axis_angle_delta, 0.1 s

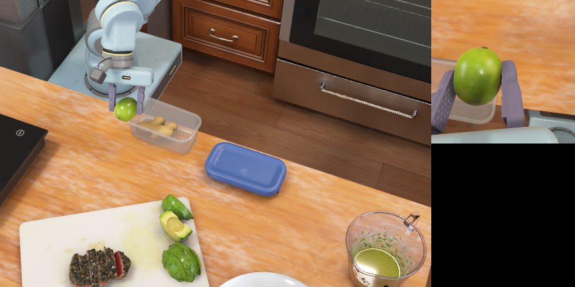R 276 -360 108, 13 -50 -86, -97 -26 0, 48. Camera 837 -1274 1244, -22 61 -77, 93 37 3

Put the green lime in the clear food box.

position: 3.2 0.8 0.1; rotation: 0.05 0.00 1.00 9.0; gripper: 4.5
